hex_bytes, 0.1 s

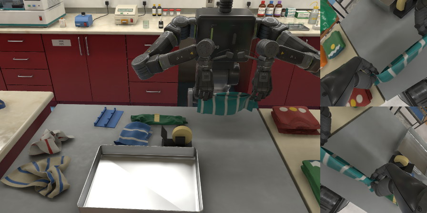R 207 580 1089, 2 88 47, 1 47 -88, 0, tips 15 48 120, 23 59 125, 4 58 124, -13 54 122, -27 56 109. L 418 580 1080, 2 89 46, 10 -46 88, 0, tips 15 -48 121, 25 -57 126, 4 -57 126, -12 -49 122, -28 -51 110. Base. Camera 1520, 0 51 86, 100 0 0

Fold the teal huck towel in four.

8017E181A82E7FD804FFF80080080080080080080080080080080080080080080080581D8197D380B803FFB800800800800800800800800800800800800800800800800800800
